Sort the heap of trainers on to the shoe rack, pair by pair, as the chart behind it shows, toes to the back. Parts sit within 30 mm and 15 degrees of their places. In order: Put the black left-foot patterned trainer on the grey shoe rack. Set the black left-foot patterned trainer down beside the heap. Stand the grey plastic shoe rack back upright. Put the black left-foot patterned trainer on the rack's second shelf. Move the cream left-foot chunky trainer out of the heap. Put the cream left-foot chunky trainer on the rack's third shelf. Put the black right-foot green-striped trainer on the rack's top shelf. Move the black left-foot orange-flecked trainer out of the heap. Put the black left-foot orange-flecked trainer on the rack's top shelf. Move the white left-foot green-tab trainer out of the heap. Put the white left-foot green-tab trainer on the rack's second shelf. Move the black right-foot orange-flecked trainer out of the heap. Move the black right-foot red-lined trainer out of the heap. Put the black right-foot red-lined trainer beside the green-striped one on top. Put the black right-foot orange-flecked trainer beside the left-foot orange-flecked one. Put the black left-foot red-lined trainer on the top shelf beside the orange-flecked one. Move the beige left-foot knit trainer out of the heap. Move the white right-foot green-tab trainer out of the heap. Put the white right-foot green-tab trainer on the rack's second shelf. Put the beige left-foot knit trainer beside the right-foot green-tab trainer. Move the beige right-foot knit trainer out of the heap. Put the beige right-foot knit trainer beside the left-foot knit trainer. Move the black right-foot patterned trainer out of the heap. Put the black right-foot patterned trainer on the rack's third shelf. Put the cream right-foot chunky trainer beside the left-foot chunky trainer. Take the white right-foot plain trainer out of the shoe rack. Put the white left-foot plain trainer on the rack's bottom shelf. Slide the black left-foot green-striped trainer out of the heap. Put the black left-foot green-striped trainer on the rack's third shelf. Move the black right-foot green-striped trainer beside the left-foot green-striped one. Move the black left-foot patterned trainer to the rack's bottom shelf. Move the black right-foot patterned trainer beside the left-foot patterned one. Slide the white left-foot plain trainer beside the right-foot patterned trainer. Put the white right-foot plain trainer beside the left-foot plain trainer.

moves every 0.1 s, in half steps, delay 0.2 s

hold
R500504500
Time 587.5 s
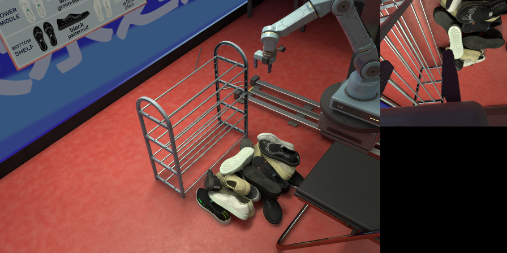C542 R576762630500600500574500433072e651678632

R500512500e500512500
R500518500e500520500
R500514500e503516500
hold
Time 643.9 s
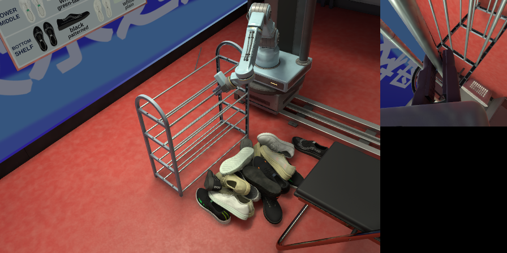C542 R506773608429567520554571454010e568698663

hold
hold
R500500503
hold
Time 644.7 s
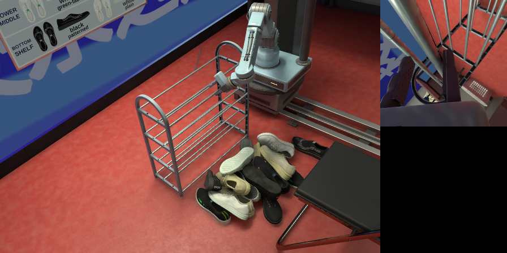C542 R506773608429567520553571454040e569698663

R533484487
R542464486
R548454486
R548456489501500499505
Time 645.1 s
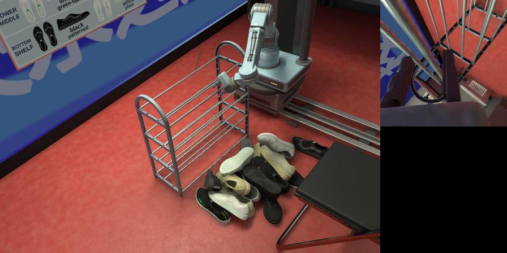C542 R512770605429567520553571454040e572697663

R542466491504500499500
R531482494504500499529
R517494497503498500500
R516506504507498499520
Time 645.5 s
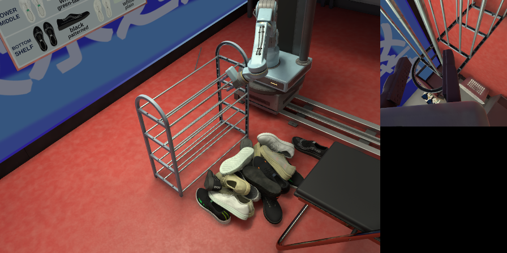C542 R522763603429567521554571455052e577695664

R528520511516496496500
R550540518527494490500
R568562528540490486500
R582578534549486484500
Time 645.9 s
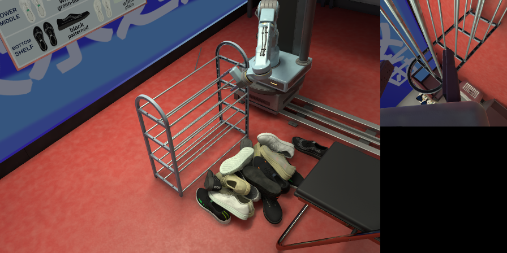C542 R528767605431567527558574465072e579696663

R589584538554486483500
R591586539554486483500
R591586539554486483500e530550453
R591584539557486483500
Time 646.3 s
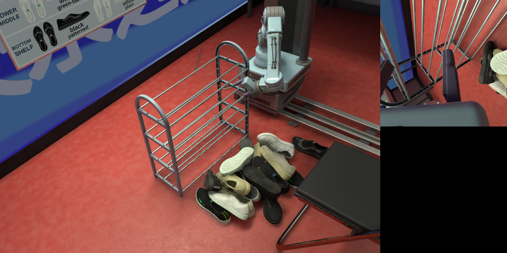C542 R544783612435563542568573496072e584701657

R589584538557486483500
R589582538555486482500
R588580537554486483500
R589582535554486483500
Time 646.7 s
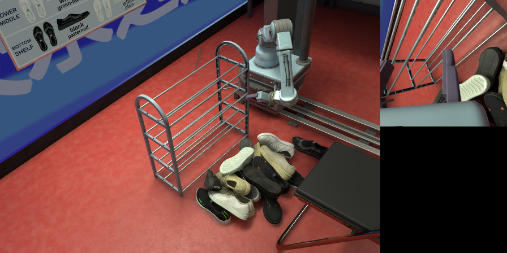C542 R566803621436548561575555536072e595717644

R586582535554486483500
R586580535554488483500
R585578534552488484500
R575570530547488484500
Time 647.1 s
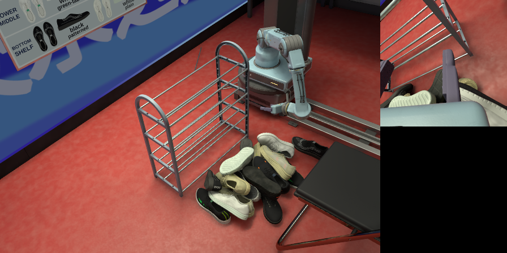C542 R585821629435529570576525560072e608737636

R557554523535490487500
R534532514521494493500
R514514506508498497500
hold
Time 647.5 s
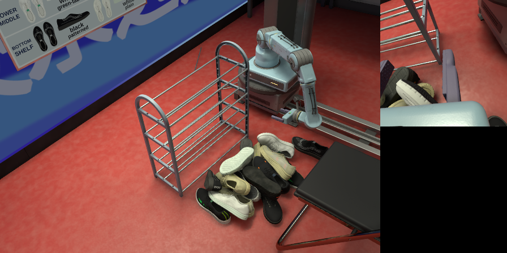C542 R598833634431516571572501570072e619753635

R500500500
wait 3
R500498497
hold
hold
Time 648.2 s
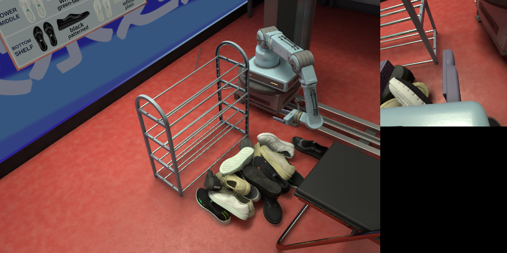C542 R598833634431516571572500569072e619754634

hold
B500503500
B500511500
B500523500
B500535500
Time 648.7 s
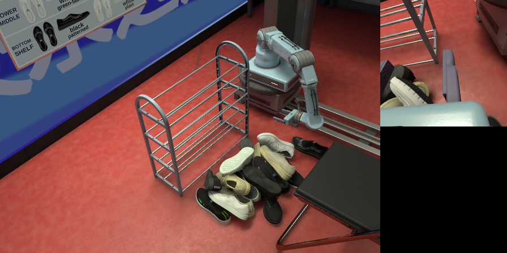C542 R600833633431516571572500569072e620754633

B500545500
B500553500
B501559500
B501562500
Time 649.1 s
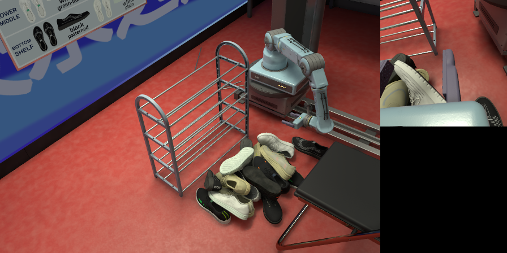C542 R613833621431516571572500569072e634754621

B500563500
B500561500
B500557500
B500552500
